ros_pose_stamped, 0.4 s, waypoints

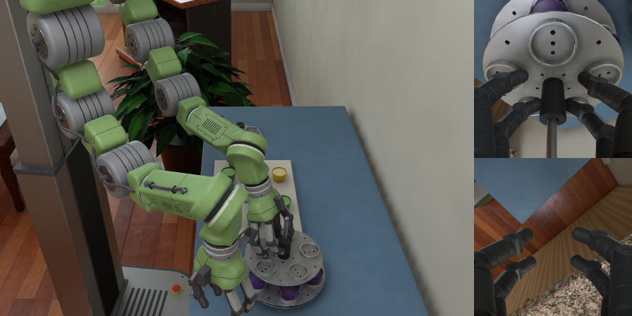R 427 -494 182, 0 1 -100, 84 -55 0, 42, tips 19 -29 146, 18 29 147, -18 29 147, -18 -29 146. L 522 -249 105, 32 -13 -94, 39 92 0, 54, tips 18 35 147, 18 -35 147, -18 -19 145, -18 20 145. Base. Camera 518 -1054 919, -9 81 -58, 99 12 0
right_pose: {position: {x: 0.4267, y: -0.4942, z: 0.1825}, orientation: {x: -0.879, y: -0.476, z: -0.003, w: 0.002}}
right_gripper: {position: 0.0419}
right_thumb: {thumb_x: 0.0188, thumb_y: -0.0287, thumb_z: 0.1465}
right_index: {index_x: 0.0184, index_y: 0.0292, index_z: 0.1468}
right_middle: {middle_x: -0.0184, middle_y: 0.0292, middle_z: 0.1467}
right_ring: {ring_x: -0.0184, ring_y: -0.0291, ring_z: 0.1465}
left_pose: {position: {x: 0.5218, y: -0.2491, z: 0.1048}, orientation: {x: 0.194, y: 0.965, z: -0.034, w: 0.171}}
left_gripper: {position: 0.0539}
left_thumb: {thumb_x: 0.0177, thumb_y: 0.0348, thumb_z: 0.1466}
left_index: {index_x: 0.0184, index_y: -0.0352, index_z: 0.1468}
left_middle: {middle_x: -0.0184, middle_y: -0.0192, middle_z: 0.1452}
left_ring: {ring_x: -0.0184, ring_y: 0.0204, ring_z: 0.1452}
base: {forward: 0.0000, left: 0.0000, turn_left: 0.000}

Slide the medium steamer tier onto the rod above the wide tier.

right_pose: {position: {x: 0.4267, y: -0.4939, z: 0.1823}, orientation: {x: -0.877, y: -0.480, z: -0.002, w: 0.001}}
right_thumb: {thumb_x: 0.0188, thumb_y: -0.0293, thumb_z: 0.1464}
right_index: {index_x: 0.0184, index_y: 0.0300, index_z: 0.1467}
right_middle: {middle_x: -0.0184, middle_y: 0.0293, middle_z: 0.1466}
right_ring: {ring_x: -0.0184, ring_y: -0.0288, ring_z: 0.1465}
left_pose: {position: {x: 0.5164, y: -0.2467, z: 0.1080}, orientation: {x: 0.192, y: 0.966, z: -0.033, w: 0.169}}
left_gripper: {position: 0.0612}
left_thumb: {thumb_x: 0.0177, thumb_y: 0.0383, thumb_z: 0.1466}
left_index: {index_x: 0.0184, index_y: -0.0377, index_z: 0.1468}
left_middle: {middle_x: -0.0184, middle_y: -0.0225, middle_z: 0.1454}
left_ring: {ring_x: -0.0184, ring_y: 0.0231, ring_z: 0.1453}
